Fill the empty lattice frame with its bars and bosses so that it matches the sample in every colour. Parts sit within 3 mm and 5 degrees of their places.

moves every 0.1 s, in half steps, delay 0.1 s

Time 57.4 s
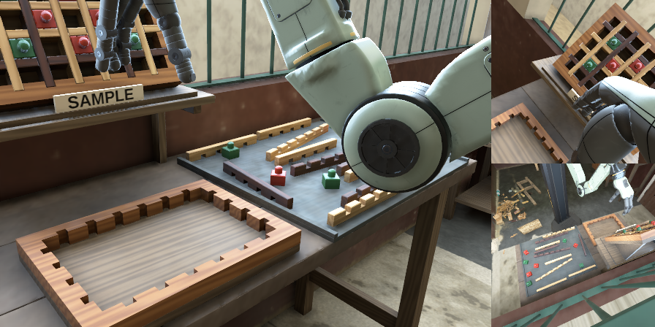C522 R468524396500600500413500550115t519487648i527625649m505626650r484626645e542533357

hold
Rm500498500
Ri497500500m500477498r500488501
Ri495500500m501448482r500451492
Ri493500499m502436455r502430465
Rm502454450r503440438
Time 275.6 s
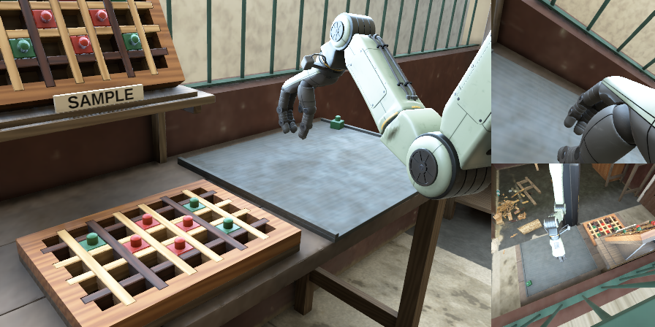C522 R536576502497600498452500587029t520532649i531580650m508580650r486549579e580557408

R550498592503516497500
R548500593502514500500
R548500591502514500500
R550500591502516500500
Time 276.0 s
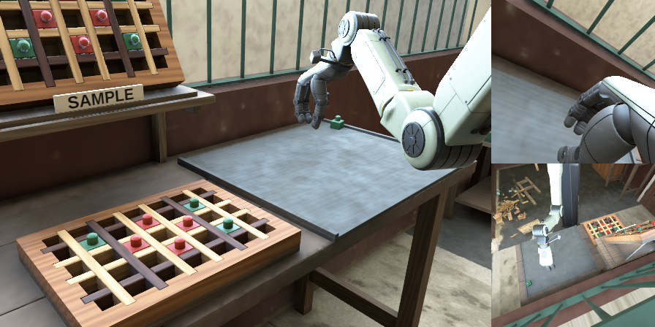C522 R547576523498600499462501592029t520532649i531580650m508580650r486549579e582550422

R550498592501516498500
R552498592503516497500
R552500590504516499500
R553500588502514500500
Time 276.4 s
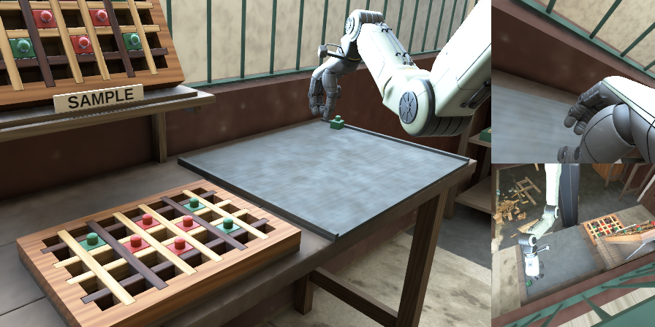C522 R559576543499600499473501596029t520532649i531580650m508580650r486549579e584540436

R550502582502514500500
R548506576504514499500
R538514559503510497500
R524520539504508499500
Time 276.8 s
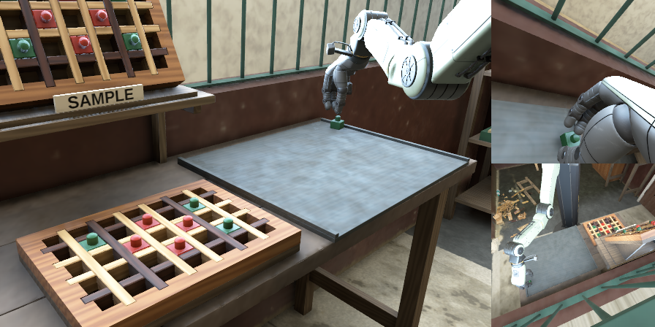C522 R571577561500600498483502599029t520532649i531580650m508580650r486549579e587527448

R511516520
hold
R498500500
hold
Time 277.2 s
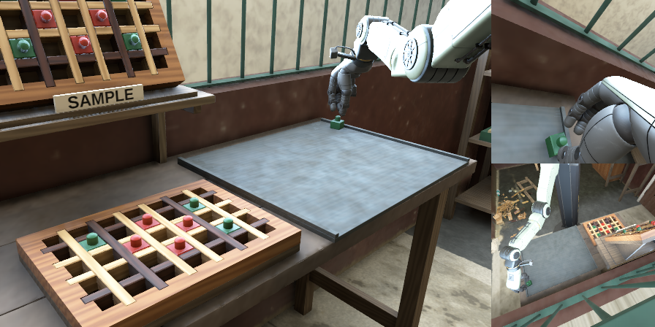C522 R573579565500600499486500599029t520532649i531580650m508580650r486549579e588525450

hold
hold
R498514500t500504500i500498500m500497500
R498526500500500498500t500506500i500496500m500495500
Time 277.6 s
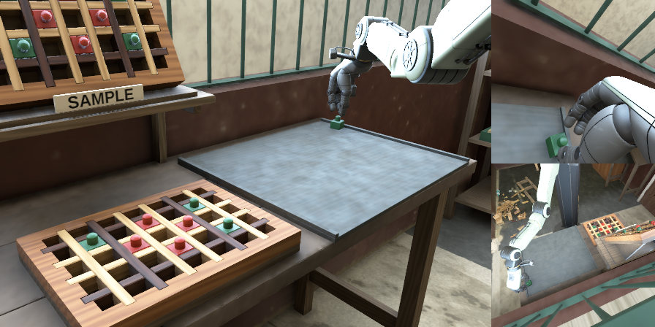C522 R573581565500600500486500599028t520533649i531580650m508580650r486549579e588525450

R498526500t500506500i500496500m500495500
R498518500t500505500i500496500m500495500
R500510498t500505500i500496500m500495500
Rt500505500i500496500m500495500
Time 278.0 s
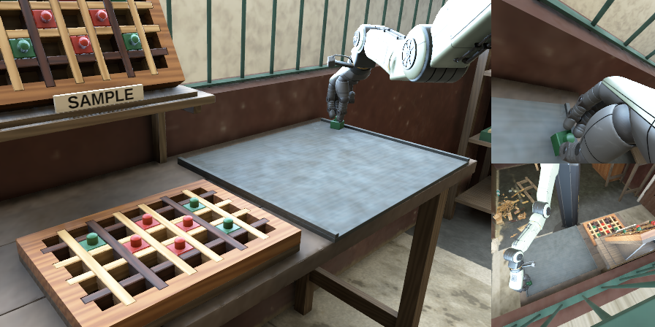C522 R572585565500600499485501599015t520540649i531575650m508573650r486549579e587524450

Rt500505500i500496500m500495500
Rt500505500i500495500m500495500
Rt500500499i500495500m500500499
Ri500495500
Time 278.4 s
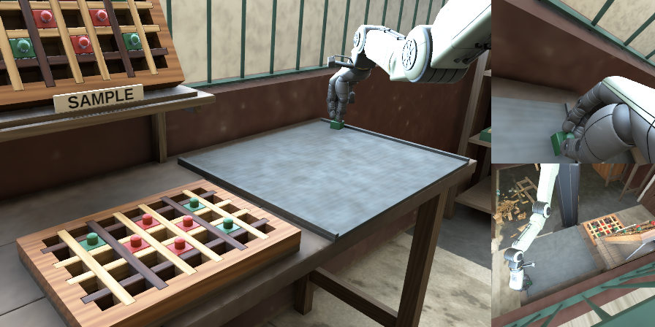C522 R573585565500600500485500599008t520542650i531569650m509570651r486549579e587525450

Ri500495500
Rt500505499i500500499m500498500
R500496500t500509498i499498498m499496499r500500498
R500490500i499499499r500500496
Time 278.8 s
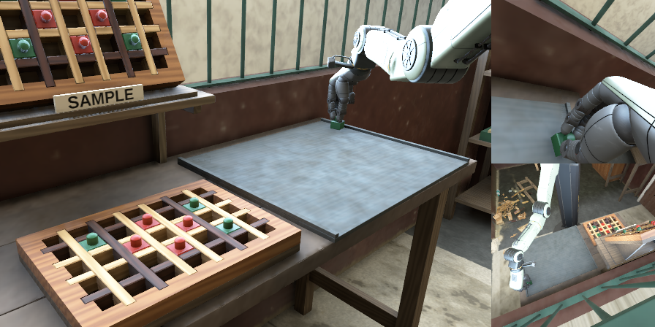C522 R572585565500600500485500599007t520543649i531568649m508570650r486549579e587525450

R500468500m500495498
R499444496t500506499r500500497
R489440480500496500500i499497499r500500497
R478448460500492500500t500507498r500500497
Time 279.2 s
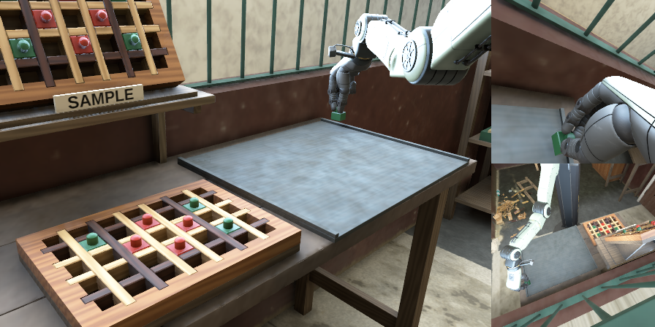C522 R572575563500600500484500599006t520543649i530567650m509570650r486549574e587527448

R465462443500488500500t500508498m499494498r500501497
R454478425498484500500t500509497r500501497
R449492414498482500500r500501497
R448498410498480500500r500501497
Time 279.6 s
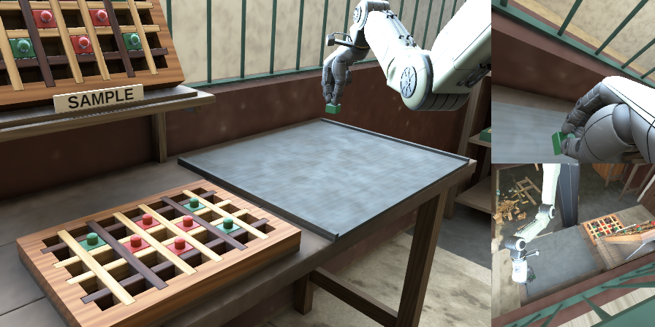C522 R563569547500600501474499596005t520544649i530567650m508570650r486550570e585538437

R447500406496480501500
R447502406496480501500
R446502408498480500500r500501499
R446502408498480500500
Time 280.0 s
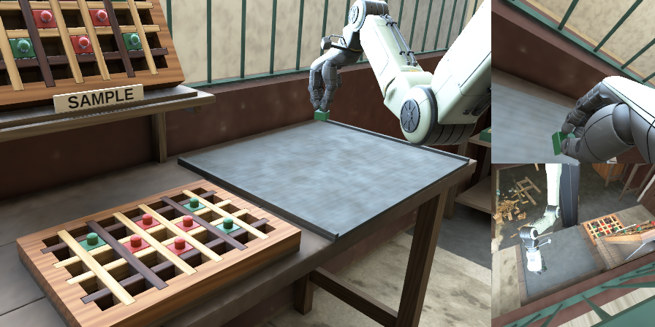C522 R551569527500600501460499591005t520544649i530567650m508570650r486551568e582549424

R445500407496480501500
R445500407496480501500
R448502408498482500500
R448502408498482500500
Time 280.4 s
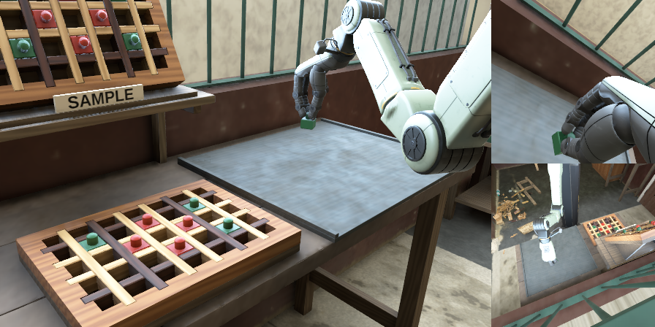C522 R539569506500600501447499585005t520544649i530567650m508570650r486551568e580556411

R445500407498480500500
R445500407496480501500t499508497i500498499m500494497
R446502408496480501500
R446502408499480502500
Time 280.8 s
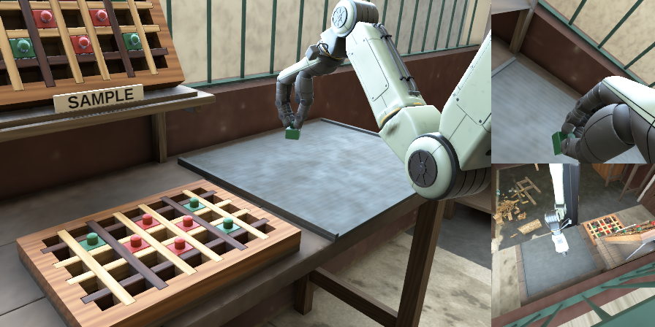C522 R528569486500600501435499576005t520544648i530567649m508569650r486551568e579560400

R447500406499480502500
R447500406498480500500
R445500407498480500500
R446502408498480500500
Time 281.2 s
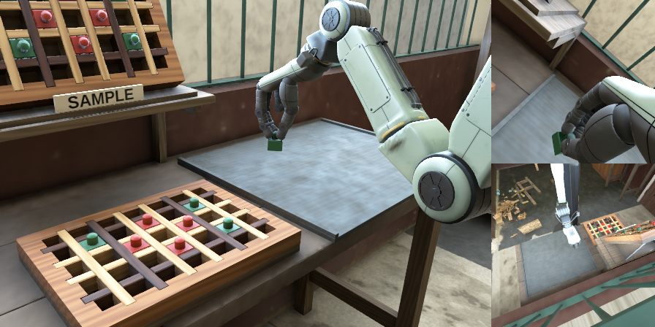C522 R516569465499600501425499566005t520544648i531567649m508569650r486551568e579563390

R446502408498480500500
R447500406496482501500
R447500406497482503500
R446500408499480502500
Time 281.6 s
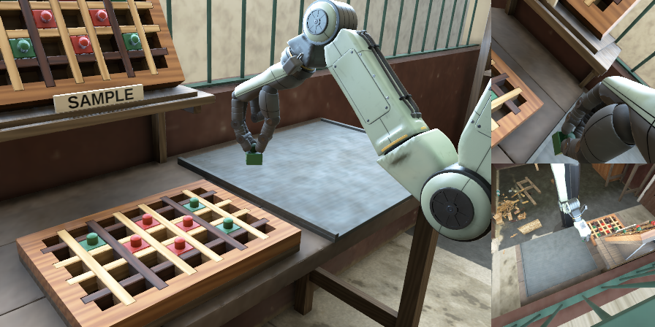C522 R504569444499600501416499554005t520544648i531567649m508569650r486551568e579564382

R446500408498480500500
R448500408498480500500t498509498i500499500m500494497
R448500408499480502500
R448500408499482502500
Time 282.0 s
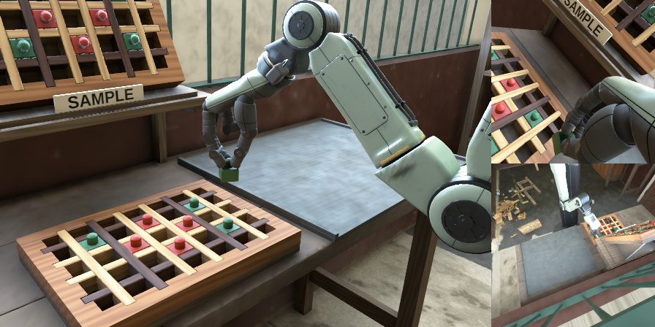C522 R493569424499600501409499541005t520544649i531567650m508570650r486551568e579565377

R446500408499482502500
R445500407496480501500
R446500408498480500500
R446500408499480502500
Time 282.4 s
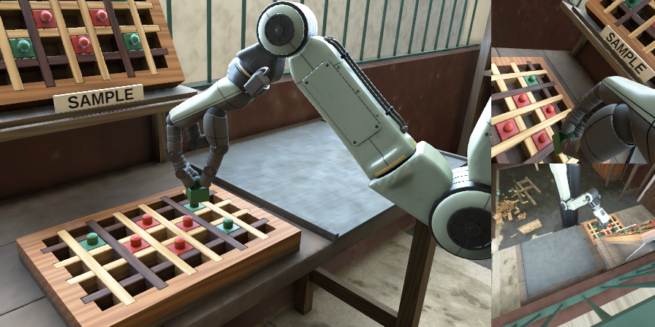C522 R481569403499600500404499527005t519544649i531567650m508570650r486551568e575565375

R448500408497480503500
R448500408498480500500
R448504410498482500500
R449512412499482502500
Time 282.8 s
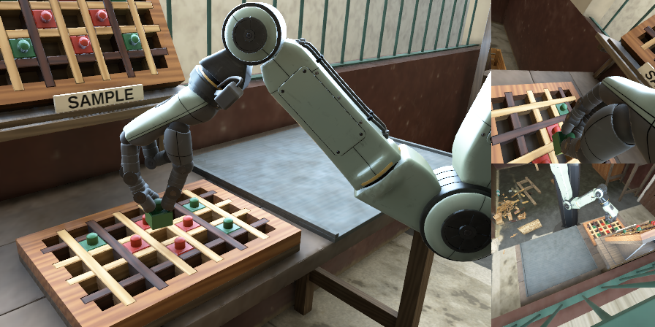C522 R469569383499600500401499513005t519544649i531567650m508570650r486551568e569563372

R457520426499484502500
R473528451499490502500
R485526475
R496514491498498500500
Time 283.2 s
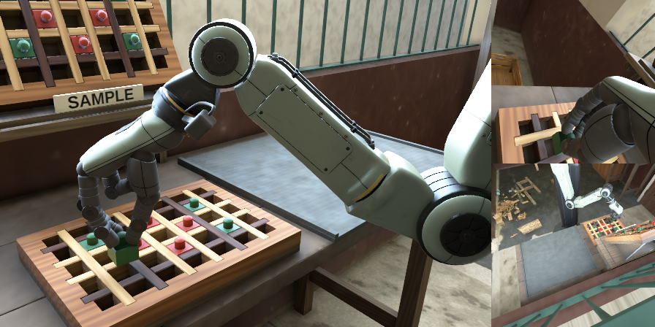C522 R462574371498600500400498505005t519544649i531567650m508570650r486551568e567563369

Rt498507497
R500500502499500502500t498505498m500494498
hold
R500500500r500500501
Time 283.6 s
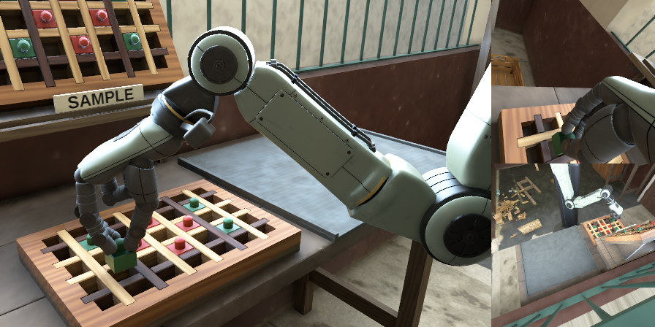C522 R462575371497600499400497505006t519543649i531567650m509570650r486551568e568563370

R500502498500496498500
R500508498500486498500
R502514500500484498500
R502518500
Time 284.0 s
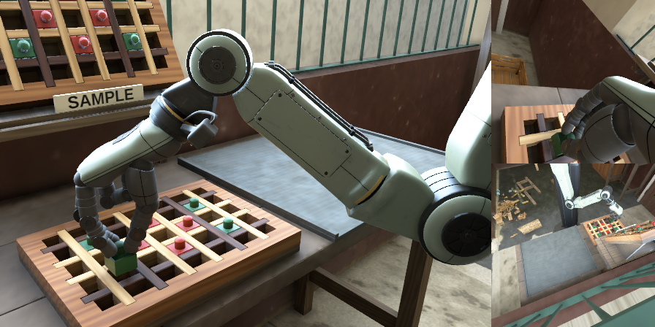C522 R463577370499600498400499497006t519543649i531567649m509570650r486551569e567563370

R500520500500498500500t499507498
R500524500
R500524500
R500518500
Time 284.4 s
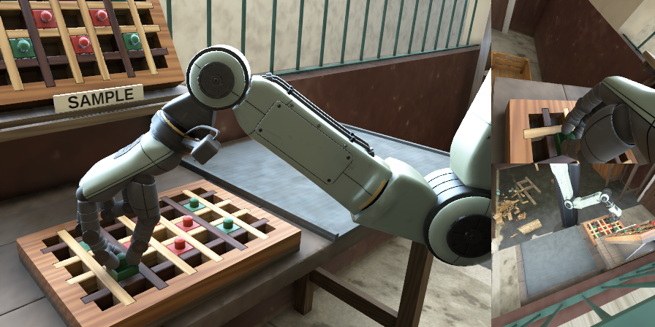C522 R463582370499600498400499496006t519543649i531567649m509570650r486551569e570564370

R500512500
hold
hold
R500498500t500506499m499496498
Rt500502499i499500500m500498499
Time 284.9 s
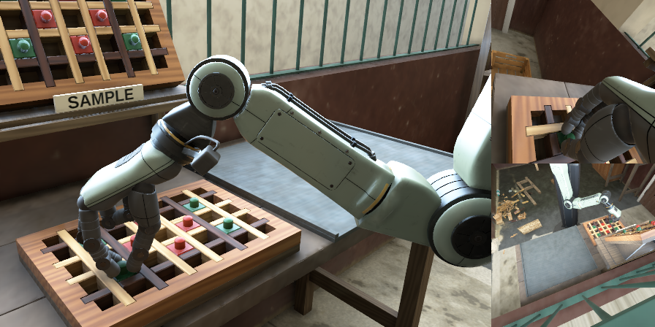C522 R463583370499600498400499496006t519543649i531567649m509570650r486551569e570564370

Rt500499500i500501500m500501500
R500498500
R500496500t500499500i500501500m500501500
R500490500t500499500i500501500m500501500
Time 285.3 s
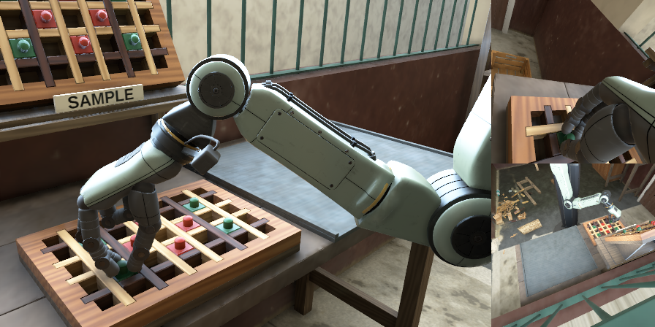C522 R463583370499600498400499496009t519541649i531568650m508571650r486551569e570564370

R502464500t500497500i500503500m500503500
R506434499t500494500i500507500m500506500r500499503
R520418499t500492500i500510500m500509500r500498506
R537416501t500490500i500512501m500510500r500499506
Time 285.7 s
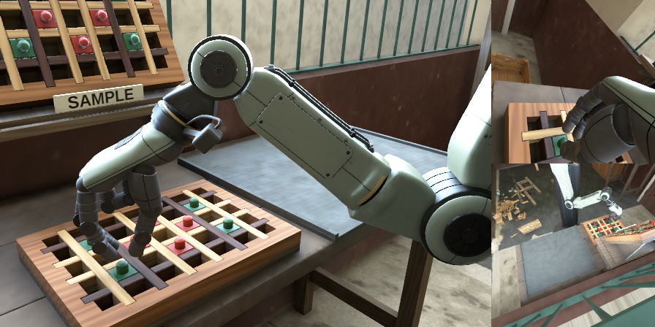C522 R464573370498600498400498496018t519537649i531573650m508575650r486551570e566563370

R549420500r500499506
R555428498i500505500r500499505
R547446498
R531464500r500499502
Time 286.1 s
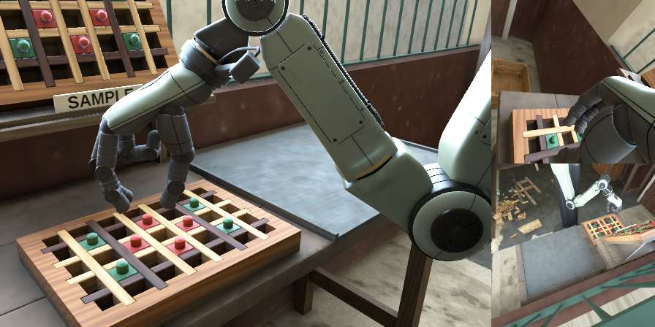C522 R474556370497600498400497496035t519529649i531583650m508584650r486549578e564562371

R516482500
hold
hold
hold
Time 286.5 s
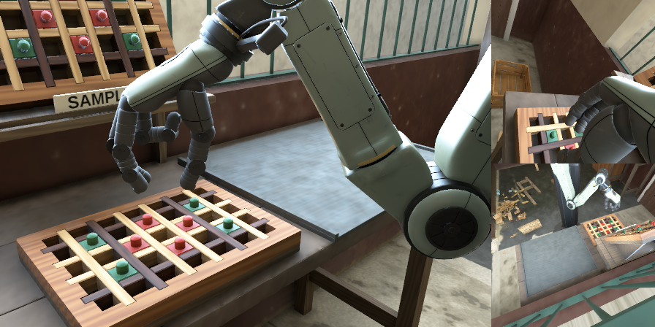C522 R478552370498600498400498496036t519529649i531584650m508584650r486548579e563562371

hold
hold
hold
hold
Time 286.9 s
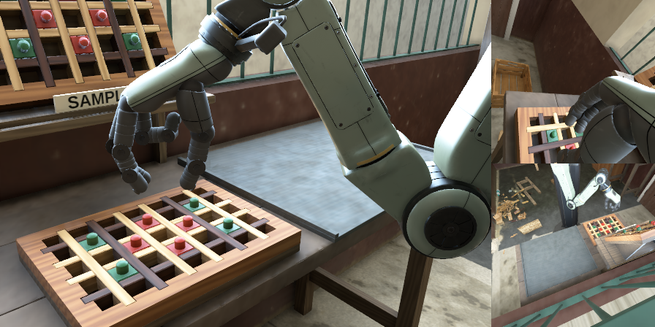C522 R478552370499600498400499496036t519529649i531584650m508584650r486548579e563562371

hold
hold
hold
hold
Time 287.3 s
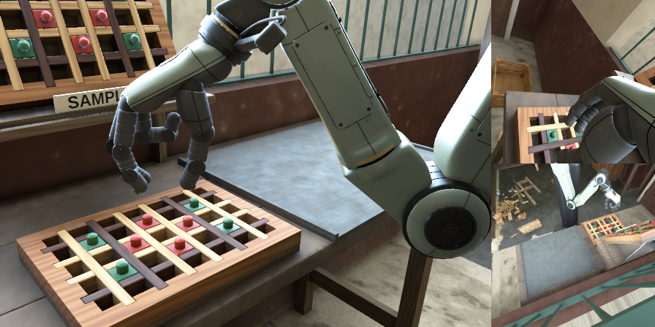C522 R478552370499600498400499496036t519529649i531584650m508584650r486548579e563562371

done
